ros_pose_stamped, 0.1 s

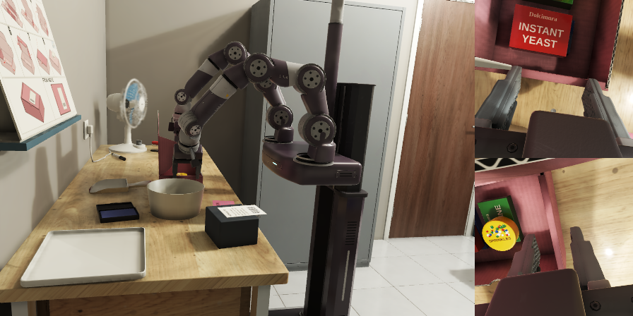R 478 -245 982, 10 7 -99, -1 -100 -7, 36. L 457 2 944, 0 -49 -87, -100 1 0, 69. Base. Camera 565 1300 1281, -21 -96 -20, -98 21 6
right_pose: {position: {x: 0.4779, y: -0.2455, z: 0.9817}, orientation: {x: -0.998, y: 0.007, z: -0.051, w: 0.036}}
right_gripper: {position: 0.0363}
left_pose: {position: {x: 0.4570, y: 0.0017, z: 0.9441}, orientation: {x: 0.682, y: -0.686, z: 0.180, w: 0.179}}
left_gripper: {position: 0.0692}
base: {forward: 0.0000, left: 0.0000, turn_left: 0.000}

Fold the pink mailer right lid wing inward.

right_pose: {position: {x: 0.4910, y: -0.2632, z: 0.9877}, orientation: {x: -0.995, y: 0.016, z: -0.077, w: 0.066}}
right_gripper: {position: 0.0003}
left_pose: {position: {x: 0.4562, y: -0.0004, z: 0.9363}, orientation: {x: 0.683, y: -0.686, z: 0.180, w: 0.175}}
left_gripper: {position: 0.0697}
base: {forward: -0.0001, left: -0.0001, turn_left: 0.000}
